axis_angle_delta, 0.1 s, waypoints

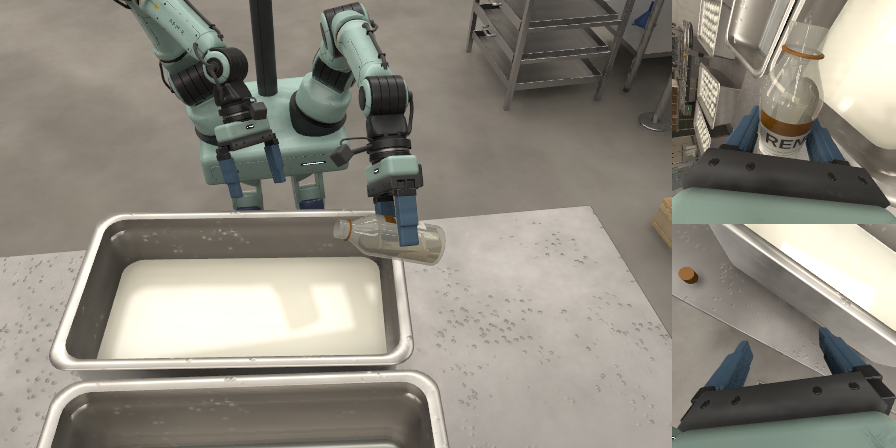R 387 -59 137, 56 14 -82, 54 -81 22, 93. L 658 141 224, 75 -3 -67, -66 -22 -72, 61. Camera 1297 -69 912, -70 12 -70, 17 98 0

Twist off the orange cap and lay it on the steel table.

right position: 0.0 0.0 0.0
left position: -0.1 0.0 0.1; rotation: -0.97 0.01 0.23 0.6; gripper: 4.8
